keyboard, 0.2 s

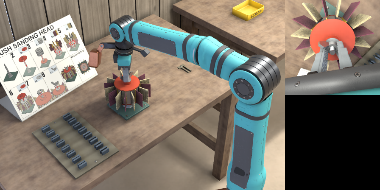R -92 1064 1354, 0 100 0, -7 0 -100, 22. Camera 2025, -2 65 76, 100 3 0

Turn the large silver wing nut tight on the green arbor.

> e12 x21
